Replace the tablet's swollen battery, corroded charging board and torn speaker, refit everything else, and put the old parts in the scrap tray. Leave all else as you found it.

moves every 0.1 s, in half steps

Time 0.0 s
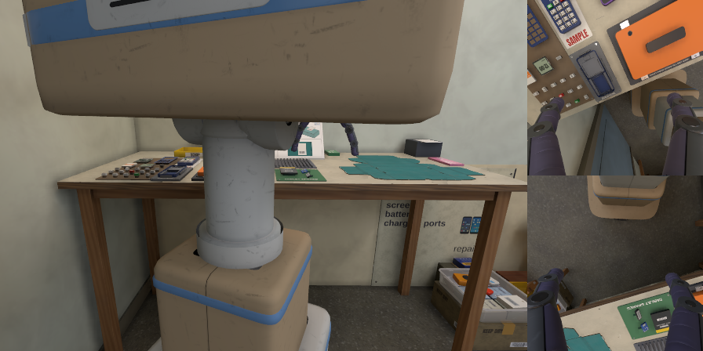C514 R535523418500600500407500538126t500426646i500574647e576430391 L435504474500600500592500462126t500575646i500426647e464417431

R500498497 L501496496
B501500503
B502498510
B504497520
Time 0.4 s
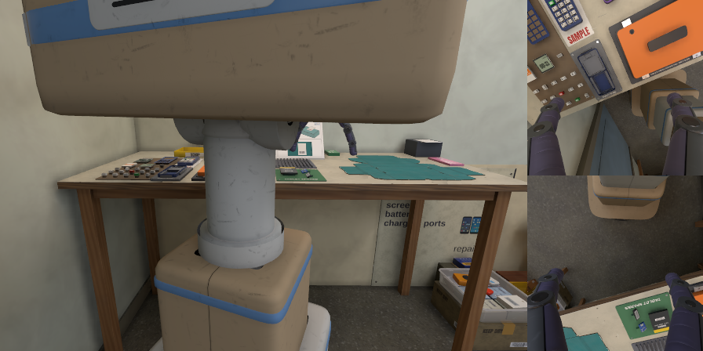C514 R534523418500600500407500537126t500426646i500574647e575430392 L434504473500600500593500463126t500575646i500426647e464417431

B506496530
B509494541
B510493549
B512492557
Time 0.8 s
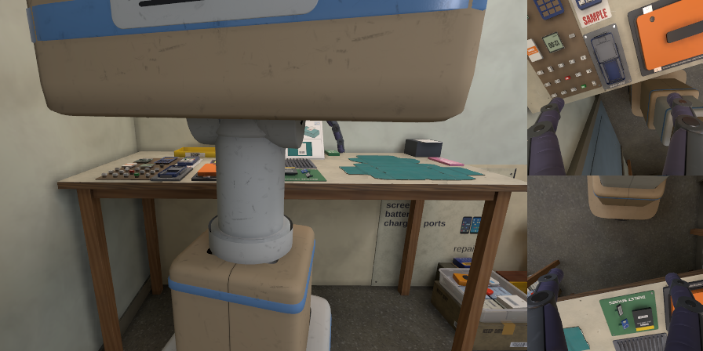C514 R528523427500600500403500524126t500426646i500574647e572430404 L421504467500600500597500476126t500575646i500426647e457417430

B514491564
B515490571
L501498499 B516490576
B517489577
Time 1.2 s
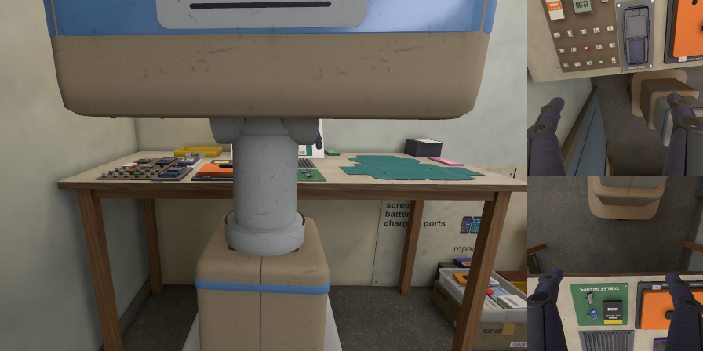C514 R515523437500600500400500502126t500426646i500574647e564430424 L402504454500600500600500497126t500575646i500426647e446417426

B517489580
B517489581
R503496497 B517489581
B517489577
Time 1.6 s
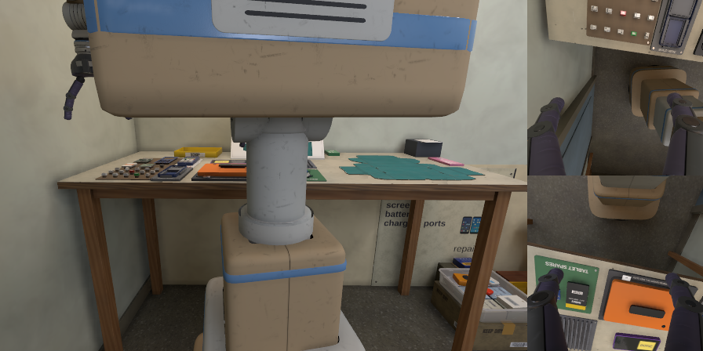C514 R501523445500600500402500481126t500426646i500574647e550430445 L387504438500600500598500519126t500575646i500426647e434417418

B516490574
B515491568
B513491563
B512492557
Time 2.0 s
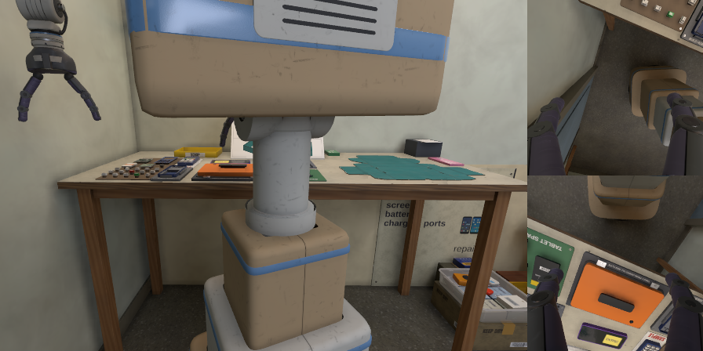C514 R484523450500600500409500459126t500426646i500574647e533430460 L374504417500600500591500541126t500575646i500426647e426417410

B510493549
B508494539
B506496530
B504498519
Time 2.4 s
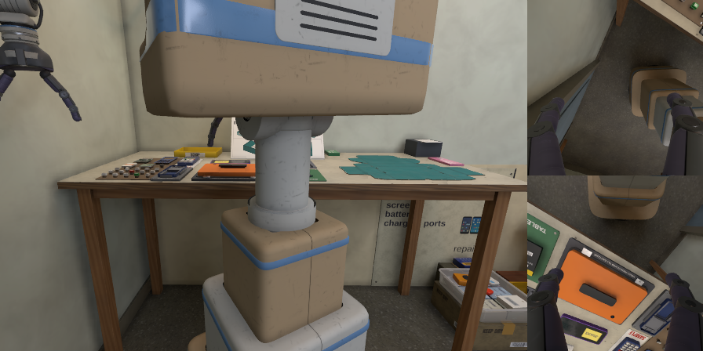C514 R476523451500600500413500450126t500426646i500574647e522430467 L371504407500600500587500550126t500575646i500426647e422417404

hold
hold
hold
hold
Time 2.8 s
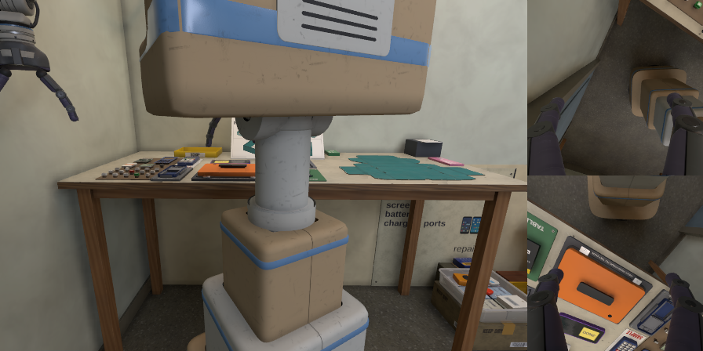C514 R475523451500600500414500449126t500426646i500574647e521430468 L370504405500600500586500551126t500575646i500426647e422417403

hold
hold
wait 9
R503498500500498500500t500509500i500491500 L504502496t500491500i500510500
R503498503500494500500t500512500i500488500 L507508493500502500500t500488500i500512500e497502500
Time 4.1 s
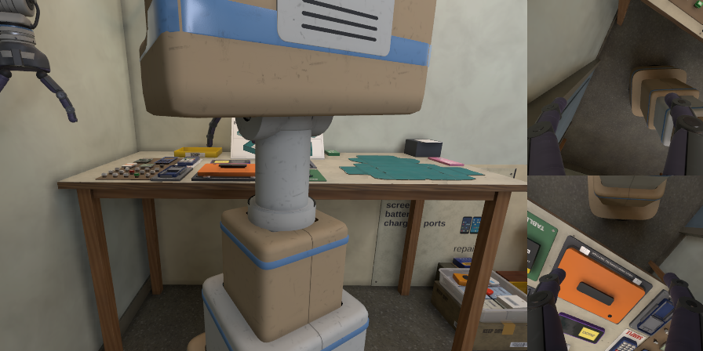C514 R475523451501600500415500448120t500431647i500568647e521430468 L370505405500600500586500551120t500569647i500432647e422417403

R503500509500488500500t500511500i500489500 L509520489500506500500t500489500i500511500e497502500
R501502513500484500500t500508499i500490499 L511532486500508500500t500492500i500511500e497510503
R500504514500484500500t500506500i500489500 L514544483500508500500t500494500i500511500
R501504516501484501500t500505500i500489500 L514554480500508500500t500495500i500511500
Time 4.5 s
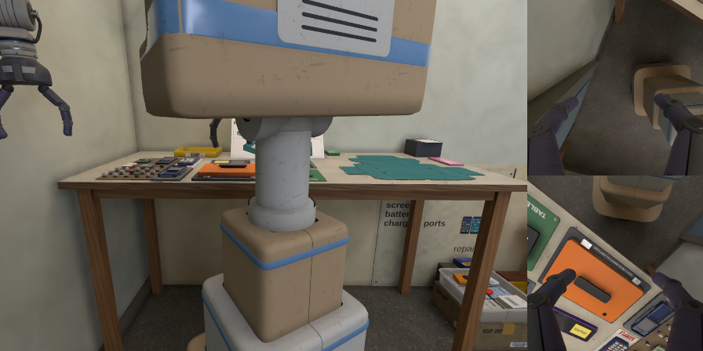C514 R475524454501600500421500439095t500442646i500554647e521430468 L372513402501600500589499546095t500558646i500446647e421419404

R501506516501482501500t500506500i500488500 L514564480501508501500t500494500i500511500
R501508516500482500500t500507500i500489500 L516574479501508501500t500493500i500511496
R501508516500482500500t500508500i500489500 L514584480500508500500t500492499i500511491
R501508516500482500500t500508500i500488500 L513590479499508501500t500492500i500513485
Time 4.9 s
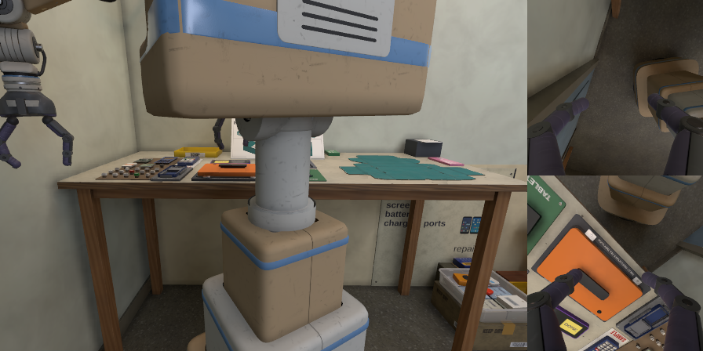C514 R474525458500600500429500430075t500450646i500542647e521430468 L374528398501600500591499541074t500550646i500459643e420430407

R500510514500482500500t500508500i500488500 L514596480500508503500t500492497i500511488e487568507
R500510514501482501500t500508500i500488500e496506499 L514598480501508501500t500492494i500511493e486576503
R501512516501482501500t500508500i500495500 L514602480500508500500t500492490i500510497
R500512517500484500500t500511500i500495500 L514602480501508501500t500488487i500506499
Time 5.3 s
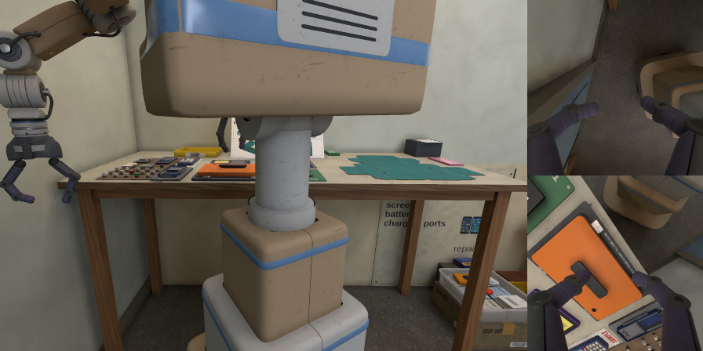C514 R474529462500600500440500420051t500462646i500529647e521431468 L377554394501600499594499535045t500537638i500475631e417447408

R500514517500484500500t500512500 L514602480501508501500t500490490i500505499
R501514516500482500500t500504499i500491498 L513600479501508501500t500492495i500505500
R501514516500482500500t500518494i500471489 L514598480501508501500t500495498i500504500
R500512514501482501500t500507499i500492498 L514592480500508503500t500495499
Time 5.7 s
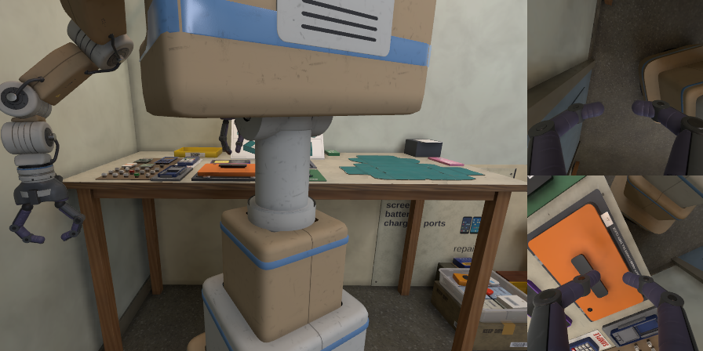C514 R473532465501600500450500413027t500473645i500517644e520433468 L379573390501600500595499530031t500527630i500480630e415465405

R501514516501482501500t500500502i500509503 L514584480500508503500t500494500e495564474
R501514516499482501500i500517505 L512576480501508501500t500495499i500503498e496562470
R501512516500482500500t500496501 L513570479501508501500t500490496i500514493e505564470
R501512516500484500500 L514560480501508501500t500499499i500504498e516562473
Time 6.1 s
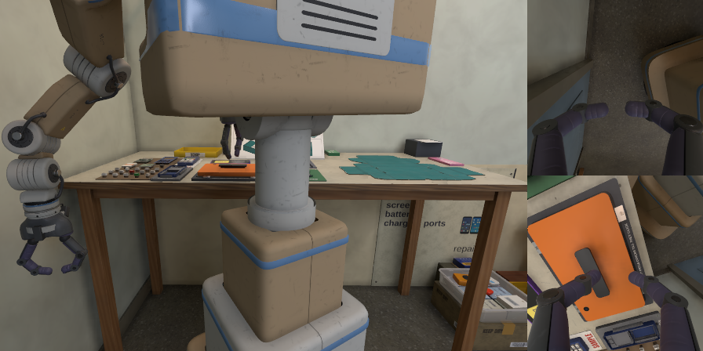C514 R473536469500600500464500407035t500473646i500525646e520435468 L382593385500600500597500524013t500517627i500488627e415479399

R501512516500484500500 L513546482501508501500t500493497i500510495
R501512516501482501500 L513538485500508500500t500503503i500492504
R498510516501482501500 L510524487500506500500
R500510514500482500500 L506512492
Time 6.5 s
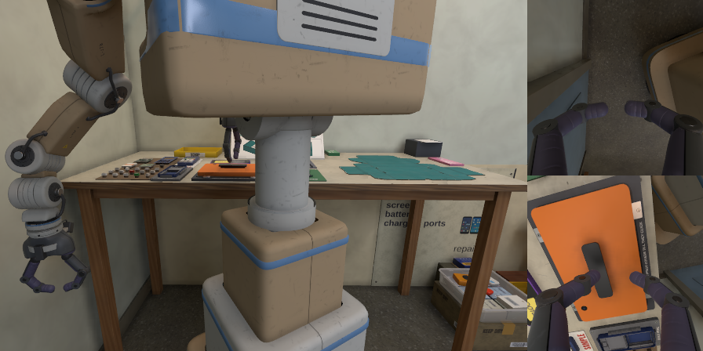C514 R472538472500600500474500403037t500473646i500526646e519437468 L384600383501600500598499519018t500519629i500485629e416487394

R501508516500482500500 L504504496
R501508516501482501500e499518501
R501506516501482501500e500520503
R501504516500484500500e496518499
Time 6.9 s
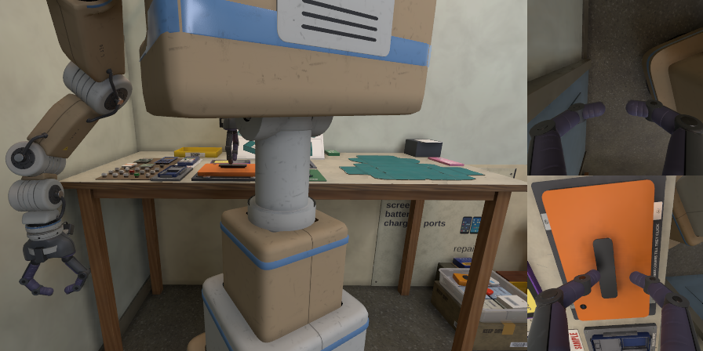C514 R472541476500600500489500401037t500473646i500526646e518440468 L384601382500600500598500519023t500520630i500481630e417488394

R501502516500484500500e494512497
R501504513500482500500e494514497
R501502510500486500500e496516499
R501500504500492500500
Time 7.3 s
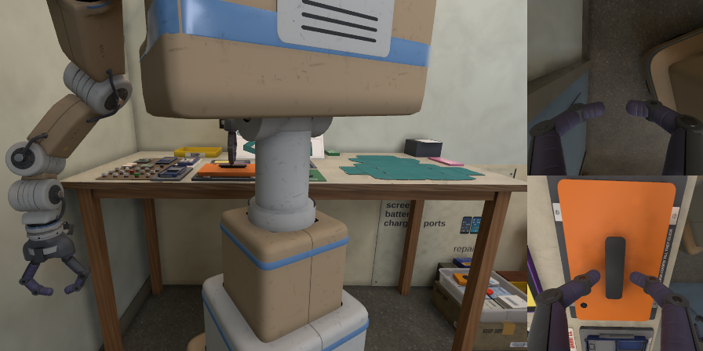C514 R471542479500600500500500400037t500473646i500526646e518442468 L384601382500600500598500519023t500520630i500481630e417488394

R503504500
R503510500
R504512499
R504510499
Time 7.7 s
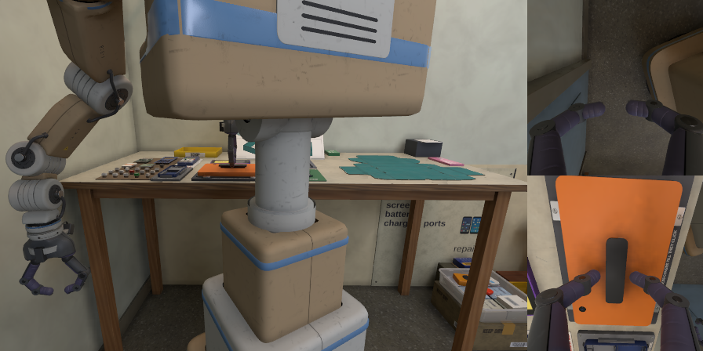C514 R472544479500600500501500400037t500473646i500526646e517444467 L384601382500600500598500519023t500520630i500481630e417488394

R501506499
R501504499
hold
hold
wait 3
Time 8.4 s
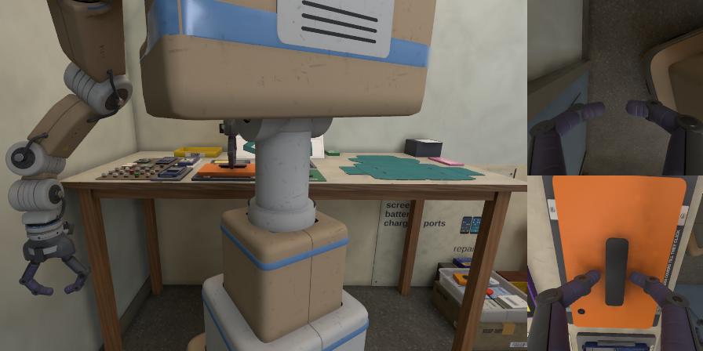C514 R471545479500600500501500400037t500473646i500526646e517445467 L384601382500600500598500519023t500520630i500481630e417488394

R506496497 L503494497
hold
R506496497 L503494500
hold
hold
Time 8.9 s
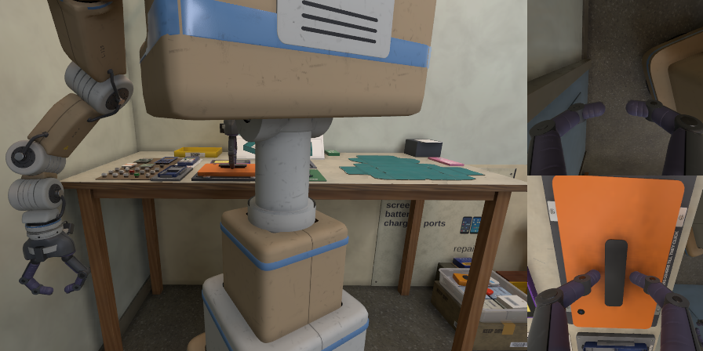C514 R472545479500600500501500400037t500473646i500526646e518445467 L384601382500600500598500519023t500520630i500481630e417488394

Rt500504500i500496500
Rt500505500
Rt500505500i500496500
Rt500505500i500496500
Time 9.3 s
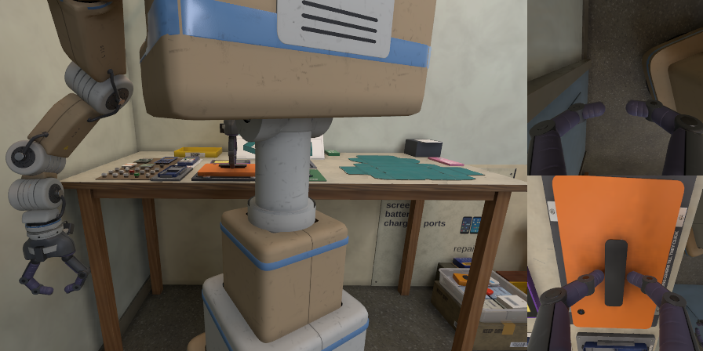C514 R472545479500600500501500400027t500478646i500522646e518445467 L384601382500600500598500519023t500520630i500481630e417488394

Rt500505500i500496500
Rt500499500i500496500
Rt500499500i500496500
Rt500516494i500480492
Rt500532484i500459475
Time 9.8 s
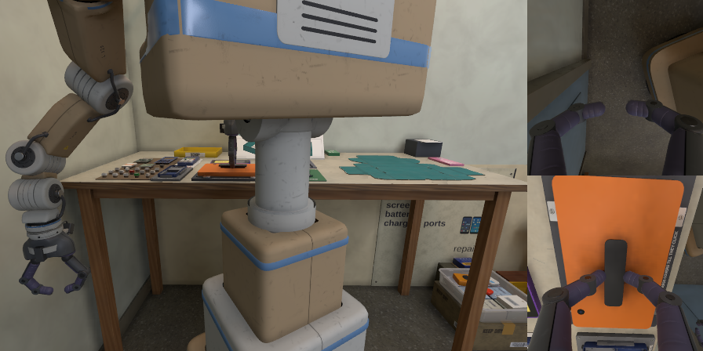C514 R472545479500600500501500400020t500481646i500518646e517445467 L384601382500600500598500519023t500520630i500481630e417488394

Rt500543471i500447454
Rt500541472i500447455
R504496499t500540474i500448457
R506498500t500535476i500451459
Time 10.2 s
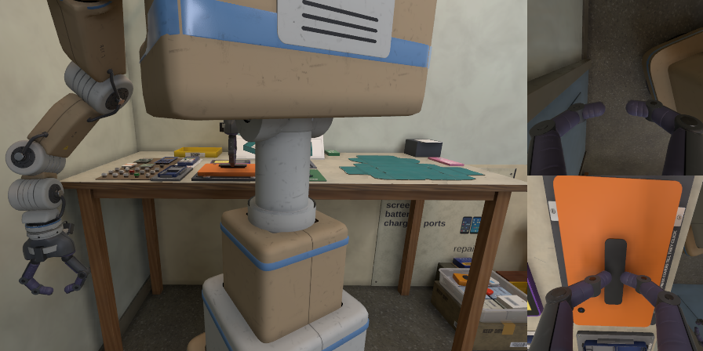C514 R472544479500600500501500400010t500487643i500514644e518445468 L384601382500600500598500519023t500520630i500481630e417488394

R504496499
R504494499
R504492499
R504490501
R504488501
R504486501
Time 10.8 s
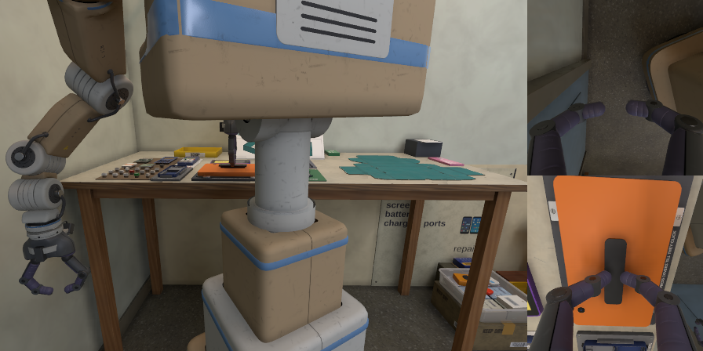C514 R472544478500600500501500400010t500487644i500514645e518444468 L384601382500600500598500519023t500520630i500481630e417488395

R504484501501500501500
R504482501
R504484499
R503492497
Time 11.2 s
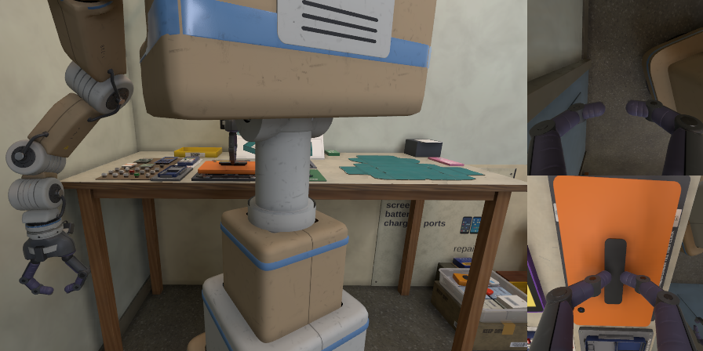C514 R472542479500600500501500400010t500487644i500514645e519443468 L384601382500600500598500519023t500520630i500481630e417487395

hold
hold
hold
R513488493
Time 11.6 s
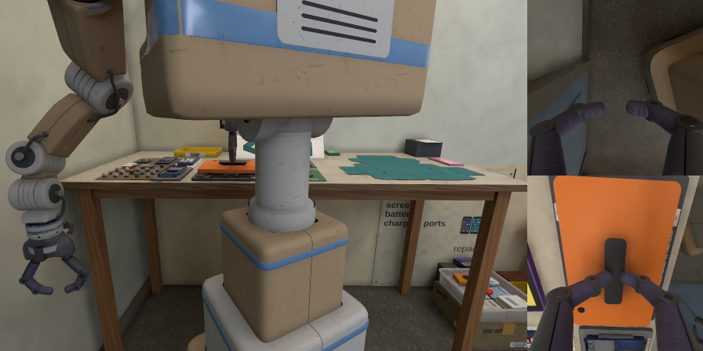C514 R472542478500600500501500400010t500487644i500514645e518442468 L384601382500600500598500519023t500520630i500481630e417488394

R526478486
R547466476
R565456467
R577444461
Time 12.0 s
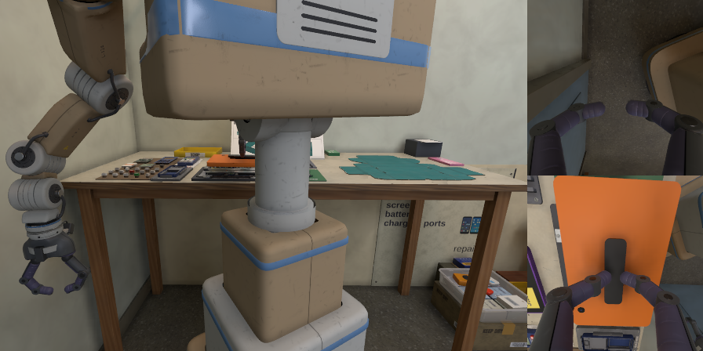C514 R482534473499600501501501400010t500487644i500514645e528436474 L384601382500600500598500519023t500520630i500481630e417488394

R581440460
R580442458
R573450463
R554462472
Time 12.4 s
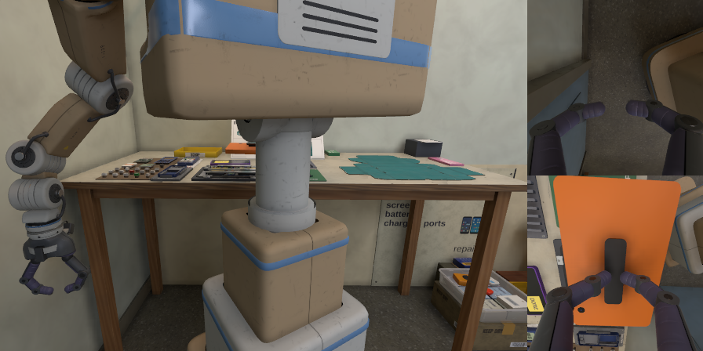C514 R498523465499600501501501400010t500487644i500514645e542427478 L384601382500600500598500519023t500520630i500481630e417488394

R533474482
R516486490
hold
hold
hold
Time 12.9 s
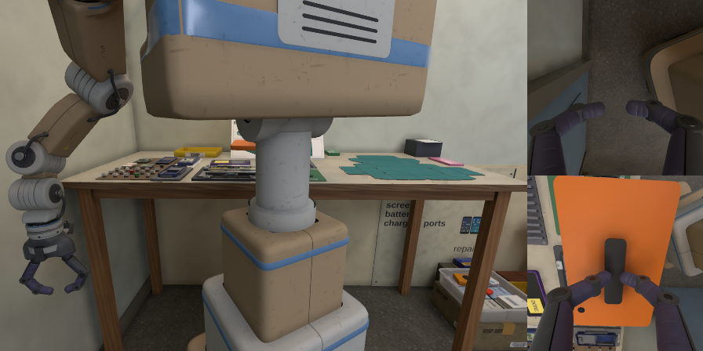C514 R501521464500600500501500400010t500487644i500514645e546424478 L384601382500600500598500519023t500520630i500481630e417488394

hold
hold
R500498497
hold
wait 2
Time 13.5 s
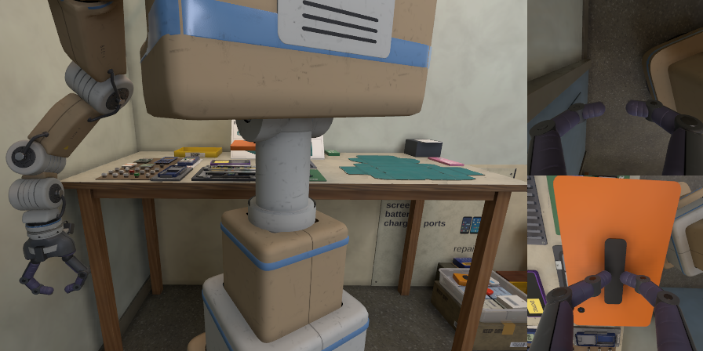C514 R501521463500600500501500400010t500487644i500514645e545424478 L384601382500600500598500519023t500520630i500481630e417488394

Le507506496
Le521518493
Le533528490
L501498499500502500500e534532486
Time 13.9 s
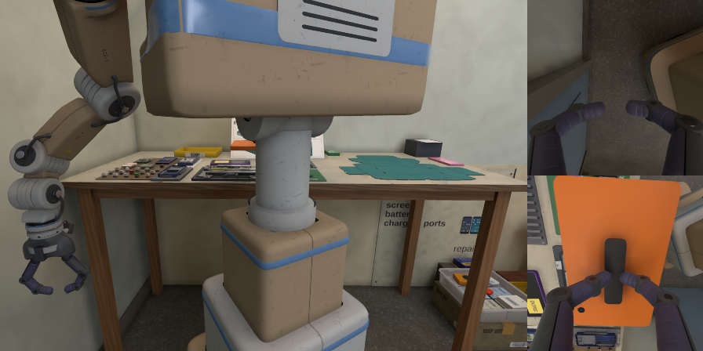C514 R501521463500600500501500400010t500487644i500514645e545424478 L384601382500600500598500519023t500520630i500481630e421491393

L501498499e533530485
Le531530483
Le528530480
Le526528478
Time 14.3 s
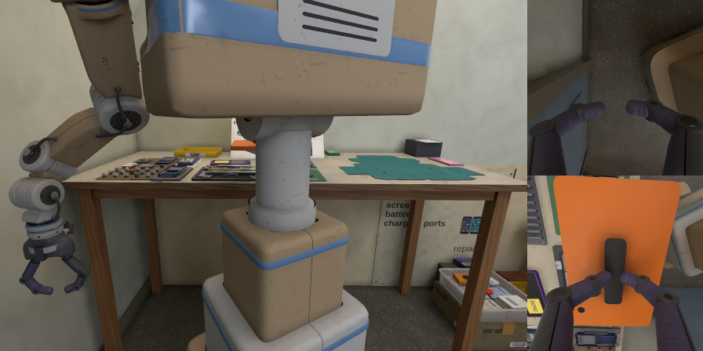C514 R501521463500600500501500400010t500487644i500514645e545424478 L384601382500600500598500518023t500520630i500481630e428498390

Le524528476
hold
hold
hold
hold
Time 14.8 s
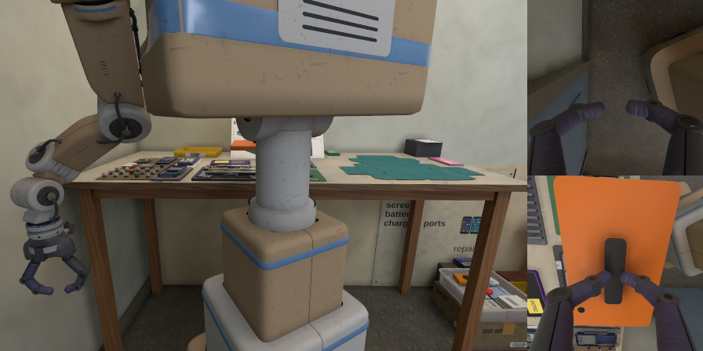C514 R501521463500600500501500400010t500487644i500514645e545424478 L384601382500600500598500518023t500520630i500481630e431501387

L499496499501500501500
L489494500503500503500e502508490
L473492501507498507500e502516479
L460488502513500507500e499522470
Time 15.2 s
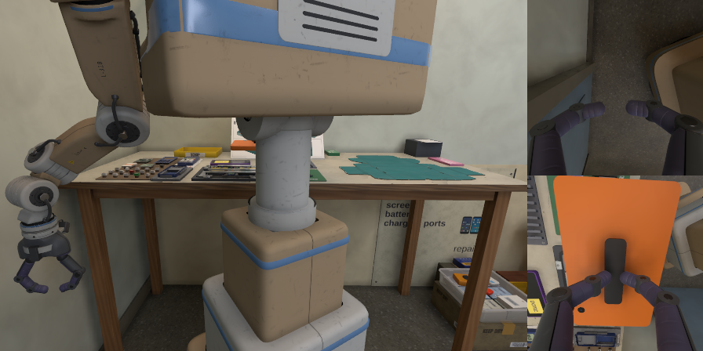C514 R501521463500600500501500400010t500487644i500514645e545424479 L380600383497600503598502519023t500520630i500481630e432503385

L459484509516504504500e496526462
L472482514516508499500e499532453
L494484517514512492500e503532446
L525488514510514482500e506530443
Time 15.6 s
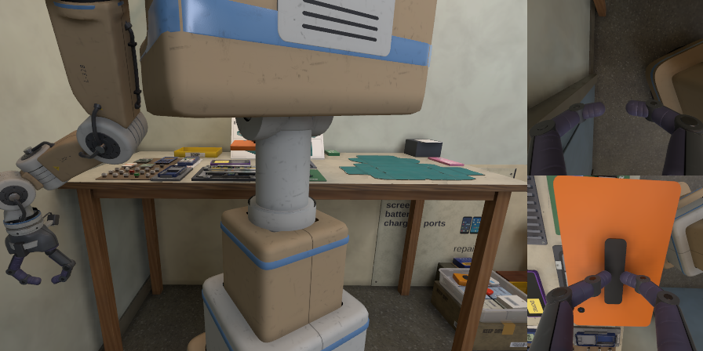C514 R501521463500600500501500400010t500487644i500514645e545424479 L376597386502599513599497512023t500520630i500481630e432509375

L554492509503516475500e508528445
L571496498496516470500e509524449
L576498489493514470500e508520456
L568498484492512474500e506514466
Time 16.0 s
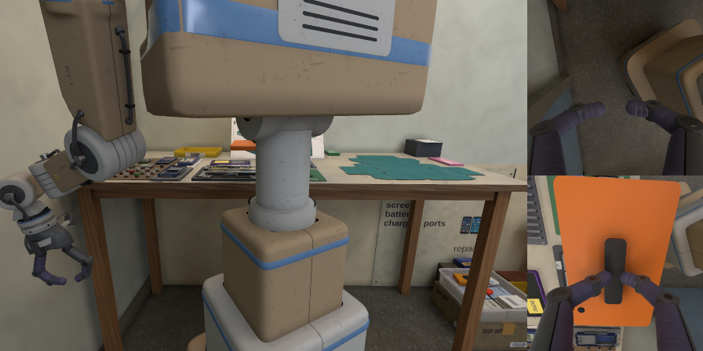C514 R501521463500600500501500400010t500487644i500514645e545424479 L389597386521597509598479503023t500520630i500481630e434515364

L547498485492508483500e502506479
L524498490496504490500e499502490
hold
hold
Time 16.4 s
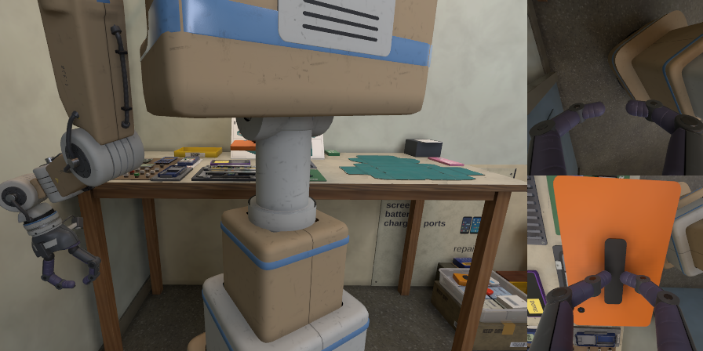C514 R501521463500600500501500400010t500487644i500514645e545424479 L396597384530595504596470500023t500520630i500481630e435516360

hold
hold
L500496500
L496494504500502503500
L483486514501510507500
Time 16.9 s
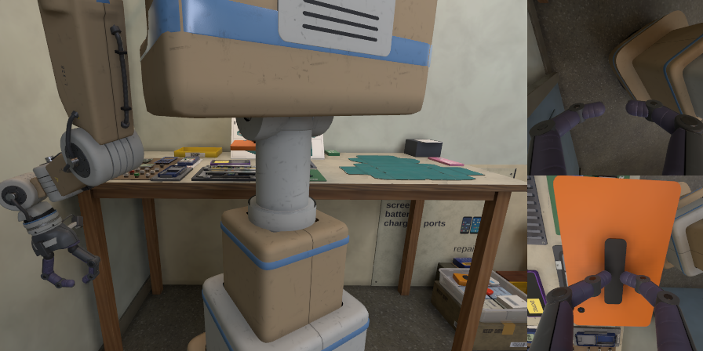C514 R501521463500600500501500400010t500487644i500514645e545424479 L395596385528596504596472498023t500520630i500481630e434516360

L467474529503520511500e484498501
L456464543501528516500e479496498
L450454555501538521500e475496497
L451442565500546525500e472494497
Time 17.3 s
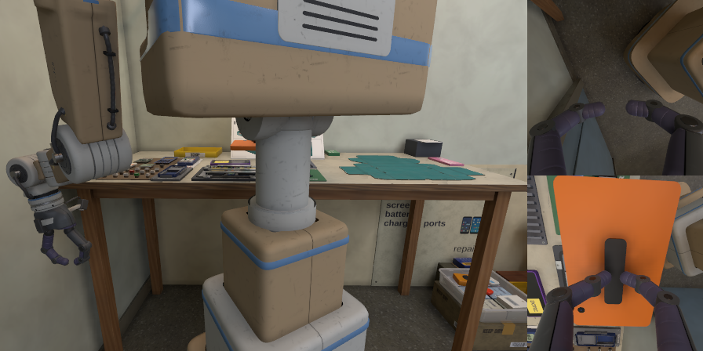C514 R501521463500600500501500400010t500487644i500514645e545424479 L384588395516599499596484475023t500520630i500481630e430515360

L461436572497554528500e468494495
L474434573494562531500e465492495
L492436566490568532500e463492494
L509440558483574537500
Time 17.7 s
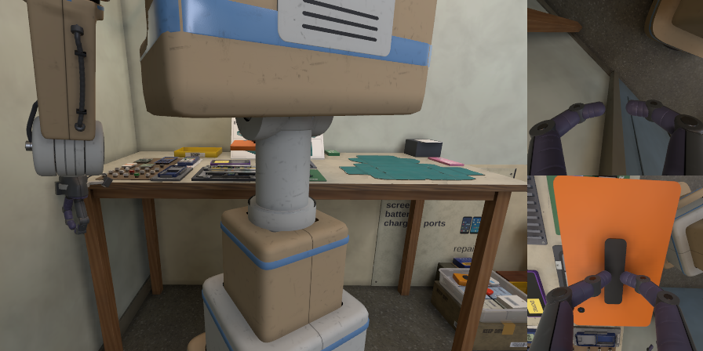C514 R501521463500600500501500400010t500487644i500514645e545424479 L379576409493599491579500438023t500520630i500481630e423514358

L524454538478572538500
L535466522477576539500e462488487
L538478502474576539500e465488487
L538486485471576539500e465486487
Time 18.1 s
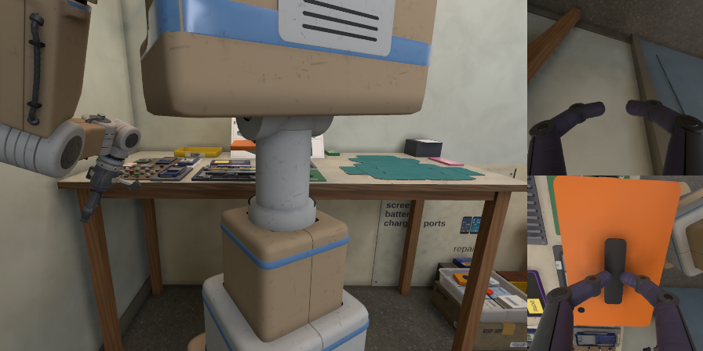C514 R501521463500600500501500400010t500487644i500514645e545424479 L385569414457590488533503406023t500520630i500481630e415512354

L534494469473568535500e468488484
L529500461474564531500e470488484
L524504456477560528500e475488486
L517504455479554524500e479490487
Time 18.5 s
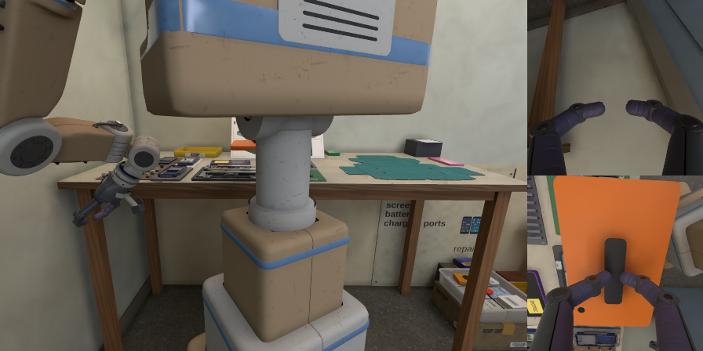C514 R501521463500600500501500400010t500487644i500514645e545424479 L391568405431573502481485403023t500520630i500481630e408509350

L513504459481544518500e483492489
L510504465484536513500e486494491
L509502475489524508500e490494493
L506500486494514506500e496498499
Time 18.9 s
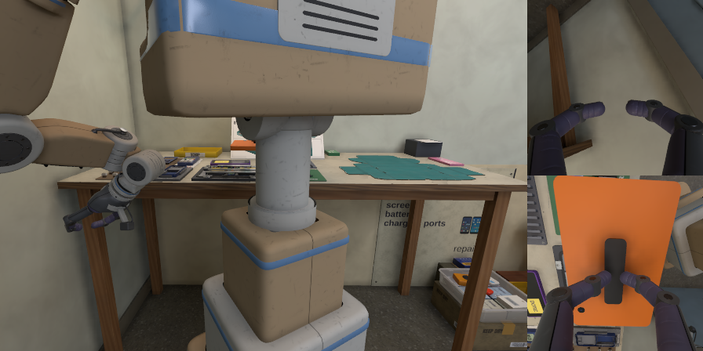C514 R501521463500600500501500400010t500487644i500514645e545424479 L392569400427567512461474412023t500520630i500481630e404507347

L501498493
hold
L501498499
hold
hold
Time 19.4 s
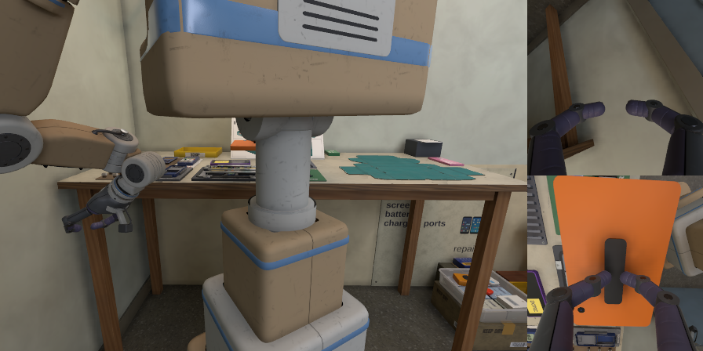C514 R501521463500600500501500400010t500487644i500514645e545424478 L392569399426566514459473413023t500520630i500481630e404507347

L500496503499502499500
L501492513500506497500
L501486527500512494500
L502482542500518492500
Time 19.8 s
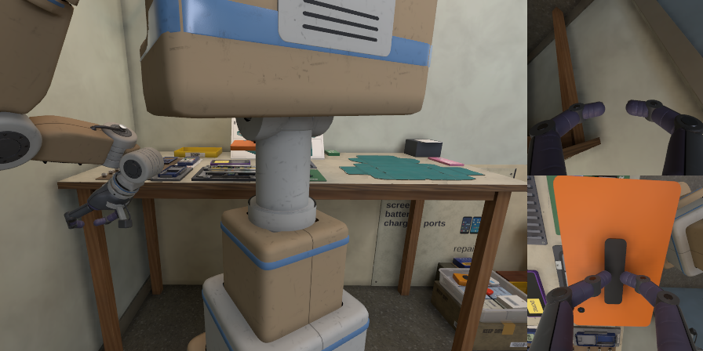C514 R501521463500600500501500400010t500487644i500514645e545424479 L392568403429569518453474416023t500520630i500481630e403506348

L502474557499526490500e463466534
L504466567497534489500e453452538
L508458568496542487500e449446539
L511450565492548489500e449438539
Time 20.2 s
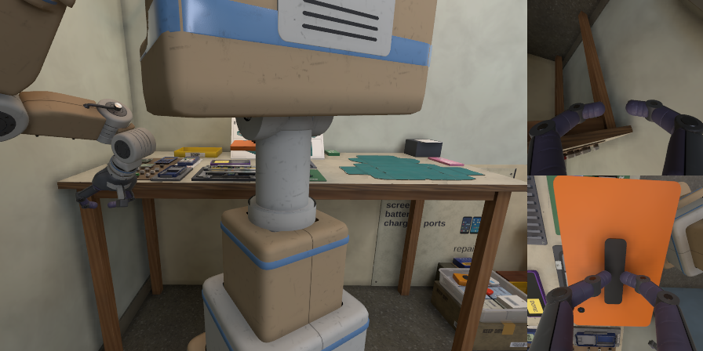C514 R501521463500600500501500400010t500487644i500514645e545424479 L393562416440574532433476429023t500520630i500481630e394497355

L511444557487552490500e447426538
L512440544483554491500e446414533
L514436528480558494500e449406525
L514434509476558496500e453400518
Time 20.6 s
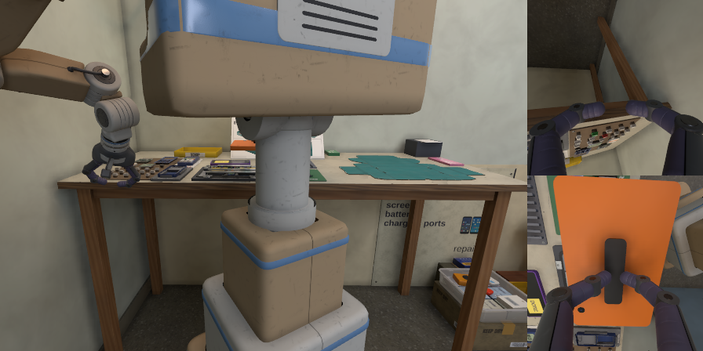C514 R501521463500600500501500400010t500487644i500514645e545424479 L396550427460581543410474465023t500520630i500481630e383480362

L510436487470556495500e459396509
L506438466466554497500e465394501
L505440448465552498500e472400491
L503444435465548495500e479408479
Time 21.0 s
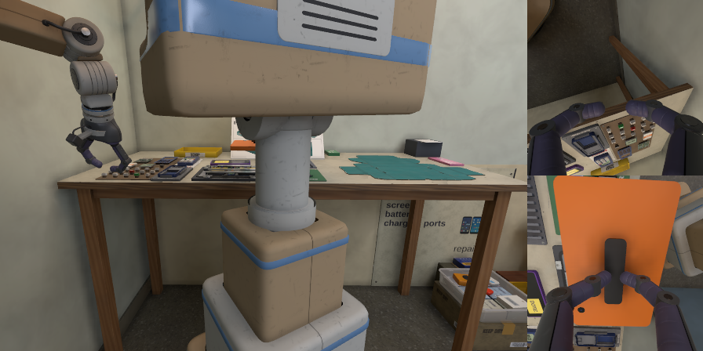C514 R501521463500600500501500400010t500487644i500514645e545424479 L398537418480592534405474514023t500520630i500481630e375458362

L504446426466542494500e483410472
L505448419465538493500e490418473
L508452419468532493500e496430473
L511456422470528490500e500440472
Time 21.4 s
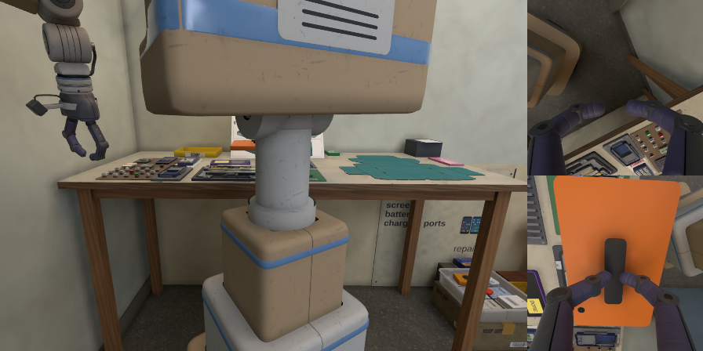C514 R501521463500600500501500400010t500487644i500514645e545424479 L399527401491598516412485544023t500520630i500481630e373441355

L511462431475524491500e500452472
L512466438477520491500e502462476
L512472449483514491500e503474480
L510480465487510493500e502480487
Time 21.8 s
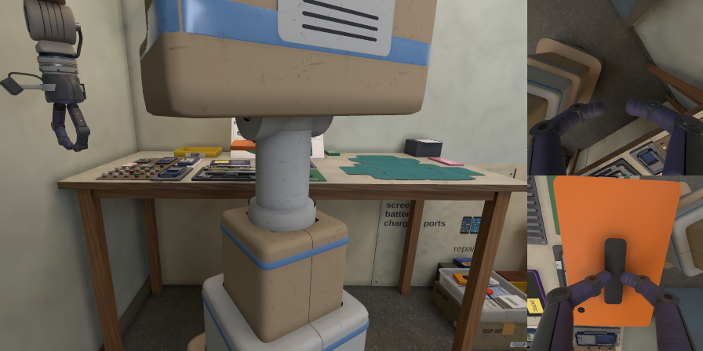C514 R501521463500600500501500400010t500487644i500514645e545424478 L401521388499600503418498557023t500520630i500481630e373433348

L507488479
L506494492496502499500
hold
hold
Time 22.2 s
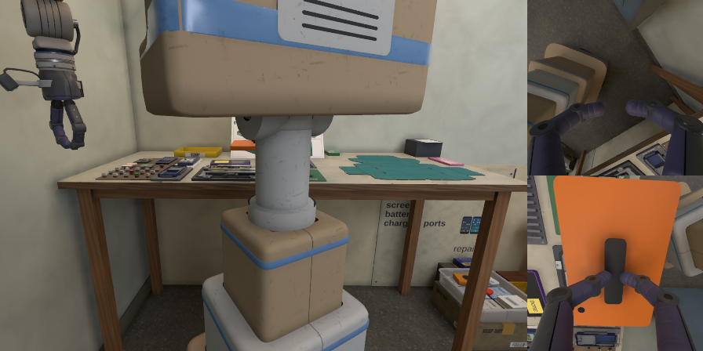C514 R500521463500600500501500400010t500487644i500514645e545424479 L402520387500600500419500558023t500520630i500481630e373431347

hold
hold
B500499496
B501496488
B501492478
